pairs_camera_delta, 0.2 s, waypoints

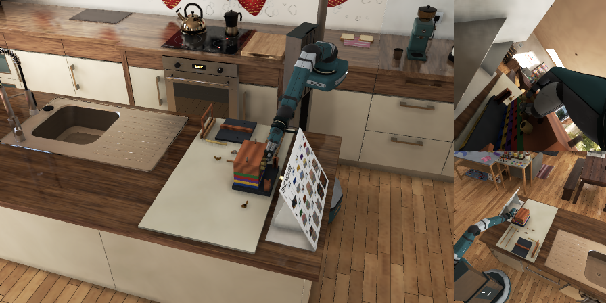R 179 29 1793, -32 94 11, -29 1 -96, 8, tips 15 31 124, 16 63 125, 7 44 74. Base. Camera 1227, -2 -81 -59

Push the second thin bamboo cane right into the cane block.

position x=+8 y=+0 z=-2 rotation rx=+0.0 ry=-0.4 rz=-0.3 grip=-4 thumb thumb_x=+0 thumb_y=+4 thumb_z=-1 index index_x=+0 index_y=-5 index_z=-1 middle middle_x=+0 middle_y=+0 middle_z=-1 | base forward=+0 left=+0 turn_left=+0.0
